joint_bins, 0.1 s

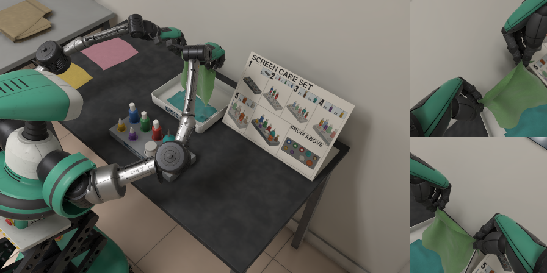R joints 132 44 -73 72 80 -72 20, 734 -224 241, 24 12 -96, 95 18 26, 0, tips 13 40 126, 21 51 126, 4 48 126, -12 47 121, -28 49 109. L joints 136 5 -84 53 77 -64 40, 746 -75 215, 23 -16 -96, -93 25 -26, 0, tips 15 -45 123, 21 -57 126, 4 -52 124, -13 -49 122, -28 -52 109. Torso joints 61. Base. Camera -159 -912 1124, 52 41 -75, 62 -78 1

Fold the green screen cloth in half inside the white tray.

124 130 128 131 126 133 128 0 128 128 128 128 128 128 128 128 128 128 128 128 128 128 128 126 129 126 132 124 130 132 0 128 128 128 128 128 128 128 128 128 128 128 128 128 128 128 128 128 128 128
